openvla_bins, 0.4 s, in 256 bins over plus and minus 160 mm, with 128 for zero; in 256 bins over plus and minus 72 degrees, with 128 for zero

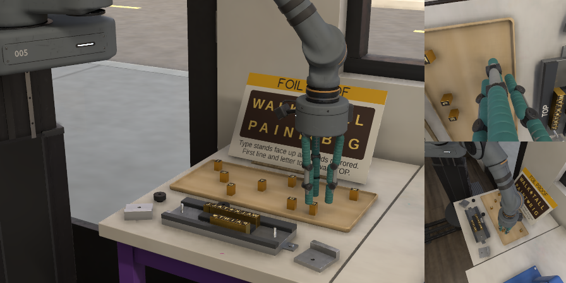R 212 106 1299, 1 94 34, 8 33 -94, 31. Camera 587, -1 -94 -34

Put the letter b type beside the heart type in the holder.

128 131 129 128 128 128 61
